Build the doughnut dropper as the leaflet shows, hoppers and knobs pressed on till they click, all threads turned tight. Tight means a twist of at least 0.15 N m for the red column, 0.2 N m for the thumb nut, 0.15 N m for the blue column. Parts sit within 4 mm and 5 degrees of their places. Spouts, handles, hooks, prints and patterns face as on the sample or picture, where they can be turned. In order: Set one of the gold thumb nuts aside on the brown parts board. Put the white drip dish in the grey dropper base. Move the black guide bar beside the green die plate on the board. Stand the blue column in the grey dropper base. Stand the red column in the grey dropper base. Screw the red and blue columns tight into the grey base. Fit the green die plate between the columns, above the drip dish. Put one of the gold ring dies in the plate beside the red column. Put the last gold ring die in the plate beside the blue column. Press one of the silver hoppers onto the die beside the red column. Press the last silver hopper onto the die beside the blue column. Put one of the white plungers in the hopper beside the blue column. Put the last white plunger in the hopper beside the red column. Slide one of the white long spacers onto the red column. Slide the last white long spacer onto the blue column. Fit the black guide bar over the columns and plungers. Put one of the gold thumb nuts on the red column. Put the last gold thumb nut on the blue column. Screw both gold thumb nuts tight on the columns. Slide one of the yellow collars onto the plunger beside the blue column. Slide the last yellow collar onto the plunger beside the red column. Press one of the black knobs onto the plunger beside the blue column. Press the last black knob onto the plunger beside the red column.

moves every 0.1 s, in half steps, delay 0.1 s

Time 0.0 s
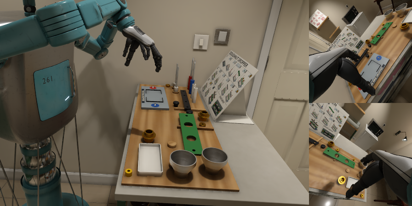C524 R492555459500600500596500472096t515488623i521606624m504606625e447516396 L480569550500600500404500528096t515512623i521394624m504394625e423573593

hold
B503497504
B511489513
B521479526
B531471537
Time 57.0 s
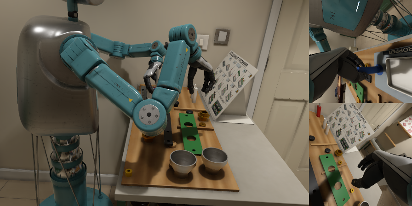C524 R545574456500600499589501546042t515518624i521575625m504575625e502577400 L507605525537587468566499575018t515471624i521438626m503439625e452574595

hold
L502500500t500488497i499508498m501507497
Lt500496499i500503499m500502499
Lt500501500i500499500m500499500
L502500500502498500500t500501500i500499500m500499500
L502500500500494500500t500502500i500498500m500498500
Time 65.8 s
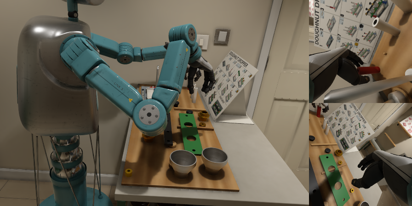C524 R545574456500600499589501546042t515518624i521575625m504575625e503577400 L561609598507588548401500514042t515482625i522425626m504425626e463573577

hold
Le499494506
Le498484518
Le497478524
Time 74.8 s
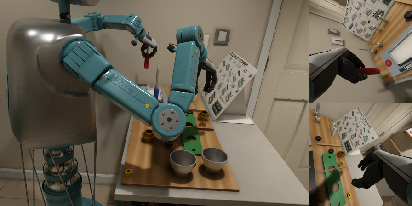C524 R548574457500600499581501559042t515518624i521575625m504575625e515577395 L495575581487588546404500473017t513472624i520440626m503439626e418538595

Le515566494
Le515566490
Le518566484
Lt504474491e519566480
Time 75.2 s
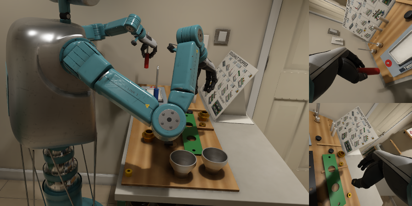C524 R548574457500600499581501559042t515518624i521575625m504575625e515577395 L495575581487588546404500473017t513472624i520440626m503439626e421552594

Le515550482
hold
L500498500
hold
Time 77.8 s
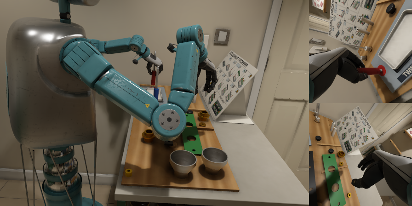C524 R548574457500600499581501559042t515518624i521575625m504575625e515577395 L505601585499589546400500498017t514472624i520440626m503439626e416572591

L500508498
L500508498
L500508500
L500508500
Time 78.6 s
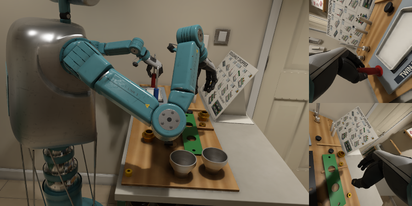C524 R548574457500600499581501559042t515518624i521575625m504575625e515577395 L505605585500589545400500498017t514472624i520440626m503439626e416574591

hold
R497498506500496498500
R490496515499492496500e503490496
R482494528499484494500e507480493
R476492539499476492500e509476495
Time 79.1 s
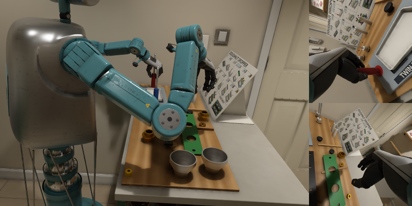C524 R547573458501600499579500561042t515518624i521575625m504575625e515576394 L505605585499589545400500498017t514472624i520440626m503439626e415574591

R469492546497470490500e512474500
R467490552498468488500e514470504
R467490552498466488500e514482518
R466488554499466490500e514494532
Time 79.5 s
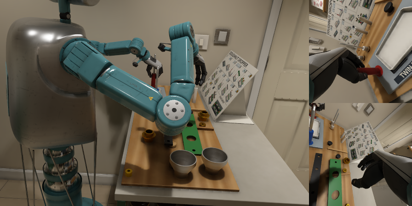C524 R541572468510600498565495576042t515518624i521575625m504575625e517571394 L505605585499589545400500498017t514472624i520440626m503439626e416574591

R466488554499466490500
R466490554498466488500
R464490554498466488500
R464488554498466488500
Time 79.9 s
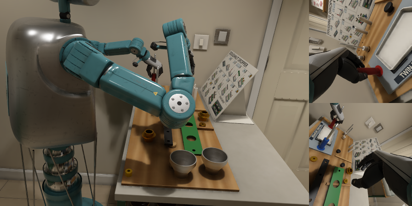C524 R534569479519598500543492590042t515518624i521575625m504575625e520570402 L505605585499589546400500498017t514472624i520440626m503439626e416573591

R467488552498466488500
R467490552499466490500
R467490552499468490500
R467490552498468488500
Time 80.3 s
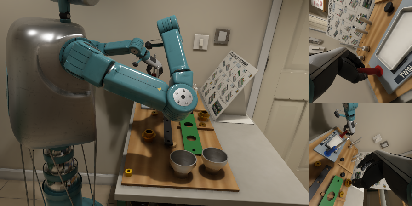C524 R527567491527596504518491598042t515518624i521575625m504575625e523569412 L505605585499589546400500498017t514472624i520440626m503439626e416573591

R467488552498466488500
R467490552498466488500
R467490552498466488500
R467490552498466488500
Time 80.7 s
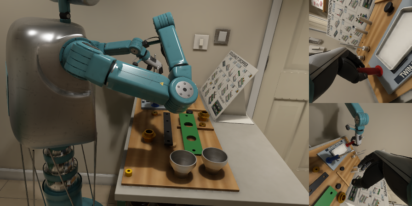C524 R520564502534593510493492599042t515518624i521575625m504575625e524567423 L505605585499589546400500498017t514472624i520440626m503439626e416573591

R469490552499468490500
R469490552500468488500
R467490552498466488500
R469494548498468488500
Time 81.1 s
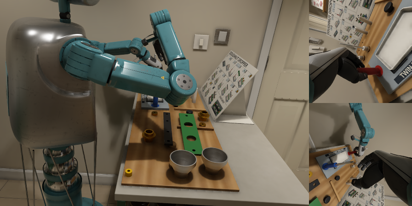C524 R513562514539590518468495595042t515518624i521575625m504575625e524565433 L505605585499589546400500498017t514472624i520440626m503439626e416573591

R475508539499474492500
R482522528499482494500
R490528515501490496500
R495526505
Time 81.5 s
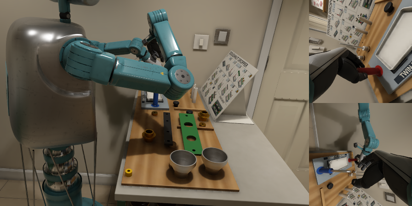C524 R508563523542588524450500587042t515518624i521575625m504575625e523564440 L505605585499589545400500498017t514472624i520440626m503439626e416573591

R500516500
hold
hold
hold
hold
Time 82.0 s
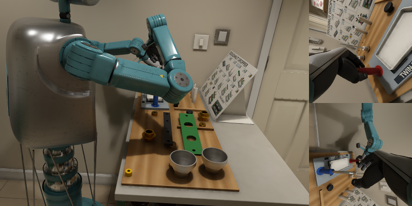C524 R507567524542587525449500586042t515518624i521575625m504575625e522566440 L505605585500589545400500498017t514472624i520440626m503439626e415573591

R500512500t501503500i500499500
R500524500t501510499i500495500m500498500
R500544498t501503500i500499500m500500501
R500562498t501510498i500494499m500496499
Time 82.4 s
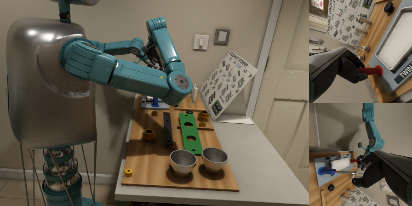C524 R507570524542587525449500586036t515523624i521573625m504575625e522568439 L505605585499589545400500498017t514472624i520440626m503439626e415573591

R500576500t500496500i500501500m500499500
R500580500
R500580500498498502500
R498580500
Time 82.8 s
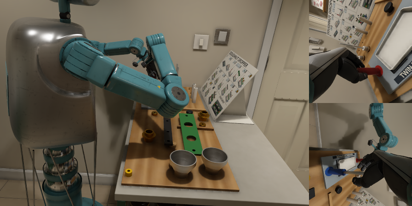C524 R507587524542587525449500586036t516522624i521573625m504573625e519577433 L505605585499589545400500498017t514472624i520440626m503439626e415573591

R500576500500500500500
R500570498
R500552500
R500532500
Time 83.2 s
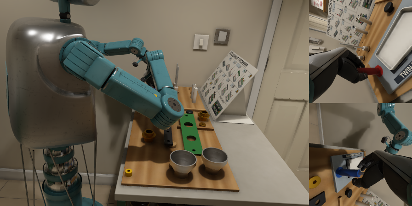C524 R507602524541588525448500586038t515521624i521573625m504573625e515585428 L505605585499589545400500498017t514472624i520440626m503439626e415573591

R500514500
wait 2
Rt500497500i500503500m500502500 Lt501480494i500513496m501507497
Lt500493499i500504499m500502499
Rm500502500 Lt500501500i500499500m500499500
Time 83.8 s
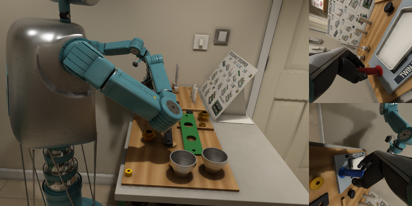C524 R507605524541588525449500586040t515520624i521574625m504574625e514587427 L505605585500589545400500498018t514472624i520440626m503439626e415573591

Lt500501500m500499500
L500500500t500501500i500498500m500498500
Lt500502500i500498500m500498500
Lt501505499i500493499m500493499
Lt501510499i500488499m500489499
Lt501509500i500488500m501489500
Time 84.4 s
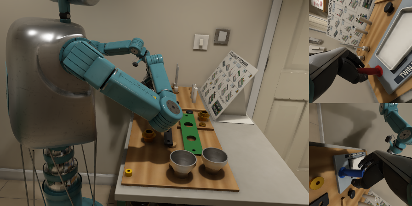C524 R507605524541588525449500586043t515518624i521576625m504576625e514587427 L505605585499589545400500498025t514475624i520436626m503435626e416573591

Lt501505500i501492500
Lt501501500
Lm500499500
Lt500499500
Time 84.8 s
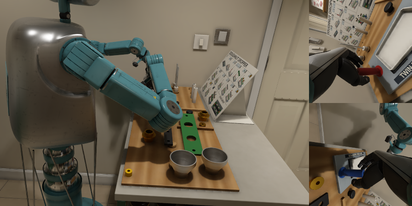C524 R507605524541588525449500586043t515518624i521576625m504576625e514587427 L505605585500589545400500498044t515483624i521424625m504424626e416573591

L500498500
hold
R500496500 L500494500
R500492500 L500492500
R500492500 L500494500
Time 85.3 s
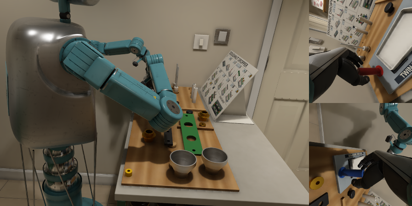C524 R507604524541588525449500586043t515518624i521576625m504576625e514587427 L505604585500589545400500498043t515482624i521424625m504424626e416573591

hold
R500500500
hold
Le498508498
Le500528488
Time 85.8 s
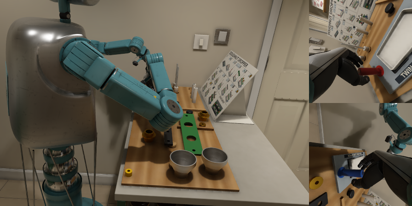C524 R507604524541588525449500586043t515518624i521576625m504576625e515587427 L505603585500589545400500498043t515482624i521424625m504424626e416573591

Le503548476
Le507558467
L500500500500500500500e507558461
Le510556457
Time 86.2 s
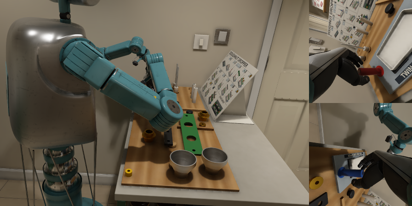C524 R507604524541588525449500586043t515518624i521576625m504576625e515587427 L506603585500589545400501498043t515482624i521424625m504424626e417585584

Le512554453
Le515550450
Le515542452
hold
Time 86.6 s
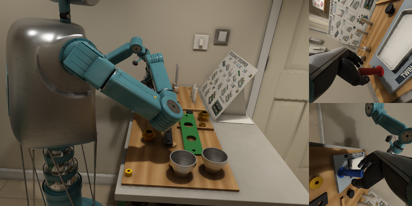C524 R507604524541588525449500586043t515518624i521576625m504576625e515587427 L505603585500589545400501499043t515482624i521424625m504424626e419593576

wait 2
L500500500
hold
R500502500t500504500i500495500m500496500 L500502500t500496500i500504500m500504500
R500504500t500509499i500494499m500497499 L500506500t500495500i500503500m500502500
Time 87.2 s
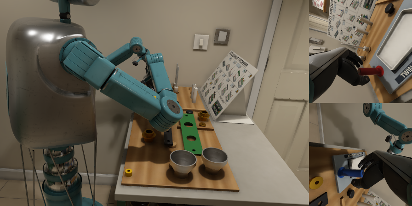C524 R507604524541588525449500586043t515518624i521576625m504576625e515587427 L505603585500589545400501498043t515482624i521424625m504424626e420596573

R500506500500496500500t500501500i500499500m500499500 L502508500500496500500t500499500i500501500
R500506498500488500500t500503500i500498500m500499500 L502506500500488500500t500498500i500501500m500502500
R503506496498470500500t501516496i500489498m500494499 L504504501500468500500t501489498i500508499m500505499
R505502495498442500500t500500501i500499500m500500501 L508502501500434500500t500499500i500501500m500501500
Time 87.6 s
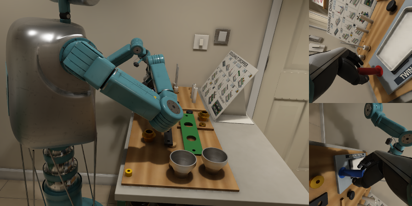C524 R507605524539588529439501580031t515525623i521570625m504572625e515586426 L506605585495589545401501487034t515477624i521428625m504428625e423596571

R507502495500422502500t501512497i500492498m500495499e514476500 L512500504500408500500t501491499i500507499m500504499
R509500495502414502500t499491502i500506501m500502501 L513498506500400500500t499505501i500497500m500499500
R508498497502410502500i500504501 L511498510502398500500
R508498499502410500500i500506502 L507500511502398500500i500496501
